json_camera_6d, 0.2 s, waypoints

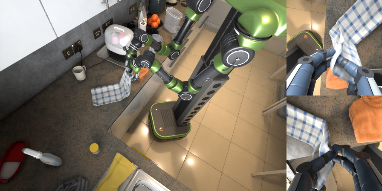R -97 -207 1046, -16 58 80, 66 -53 53, 0, tips 0 -5 144, 12 5 146, -12 2 146. L -77 -126 996, -18 50 85, -85 -52 12, 0, tips 0 8 145, 12 -6 147, -12 -4 147. Base. Camera 1903, 9 -54 -84
{"right": {"position": [-0.097, -0.207, 1.046], "rotation": [-0.732, -0.611, 0.301, 0.662, -0.534, 0.525], "gripper": 0.000, "thumb": [0.000, -0.005, 0.144], "index": [0.012, 0.005, 0.146], "middle": [-0.012, 0.002, 0.146]}, "left": {"position": [-0.077, -0.126, 0.996], "rotation": [-0.499, 0.697, -0.515, -0.848, -0.516, 0.123], "gripper": 0.000, "thumb": [0.000, 0.008, 0.145], "index": [0.012, -0.006, 0.147], "middle": [-0.012, -0.004, 0.147]}, "base": [0.000, 0.000, 0.000]}

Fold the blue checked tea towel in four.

{"right": {"position": [-0.158, -0.191, 1.053], "rotation": [-0.732, -0.611, 0.302, 0.664, -0.541, 0.516], "gripper": 0.000, "thumb": [0.000, 0.021, 0.127], "index": [0.012, -0.017, 0.134], "middle": [-0.012, -0.019, 0.133]}, "left": {"position": [-0.139, -0.109, 1.003], "rotation": [-0.503, 0.698, -0.509, -0.848, -0.514, 0.133], "gripper": 0.001, "thumb": [0.000, -0.021, 0.127], "index": [0.012, 0.018, 0.133], "middle": [-0.012, 0.021, 0.133]}, "base": [0.000, -0.001, 0.001]}
